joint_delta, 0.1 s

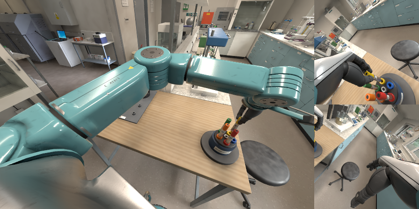R joints 22 105 5 115 96 -70 28, 415 -419 315, 0 0 -100, 100 0 0, 96, tips 15 -12 123, 21 106 124, 4 106 125. L joints 104 0 -93 81 63 -82 83, 530 -74 195, 0 -1 -100, -100 2 0, 7, tips 15 -36 124, 24 -57 125, 6 -59 125. Torso joints 351. Base. Head 34 42. Camera 123 47 515, 62 42 -67, 56 -83 0

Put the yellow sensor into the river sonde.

R500500500500500500500500 L501498497500497498501493t502488496i498506498m500506498 E500500
